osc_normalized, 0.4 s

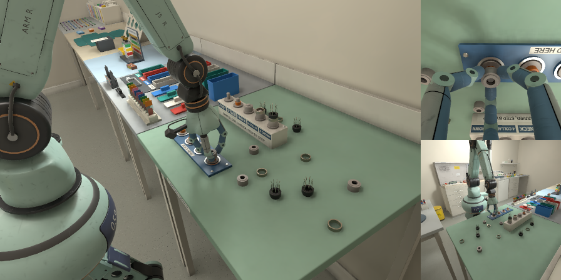R 353 81 39, 12 3 -99, 22 97 6, 22, tips 0 -19 146, 16 9 146, -18 10 146. Base. Camera 259 -559 497, 13 83 -54, 97 -22 -11

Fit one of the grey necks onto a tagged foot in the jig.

[-0.006, 0.001, -0.019, -0.043, 0.155, -0.001, 0.90, 0.000, 0.000, 0.000, 0.000, 0.000, 0.000, 0.000, 0.000, 0.000, 0.000, 0.000, 0.000]
